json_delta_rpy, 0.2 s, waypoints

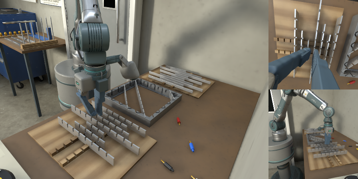R 530 -281 911, -1 0 -100, 8 100 0, 9. Base. Camera 954 -575 1273, -59 66 -47, 72 69 6

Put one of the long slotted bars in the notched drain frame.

{"arm": {"position": {"x": 10.2, "y": -33.5, "z": -8.2}, "rotation": {"roll": -0.2, "pitch": -0.1, "yaw": 4.9}, "grip": 0.16}, "base": {"forward": 0.1, "left": -0.1, "turn_left": 0.0}}
